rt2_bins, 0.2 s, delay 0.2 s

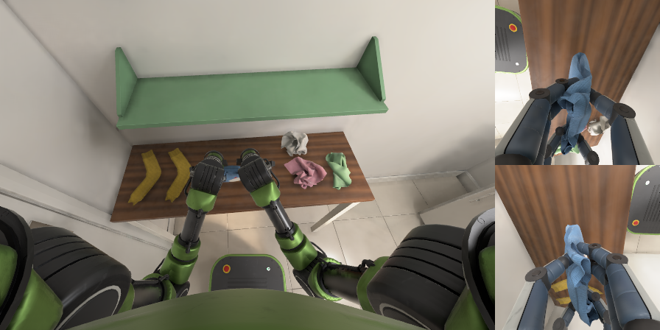R 465 3 975, 25 9 -96, -97 -4 -26, 0, tips 0 -7 146, 12 7 147, -12 5 147. L 456 105 975, 27 -5 -96, 96 13 26, 1, tips 0 13 145, 12 -5 147, -12 -6 148. Base. Camera 101 1 1612, 52 0 -85, 0 -100 0

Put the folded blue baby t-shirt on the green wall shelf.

0 128 128 145 128 128 128 255 128 128 128 128 128 128 128 128 128 128 128 146 128 128 128 255 128 128 128 128 128 128 128 128 128 128 128 128
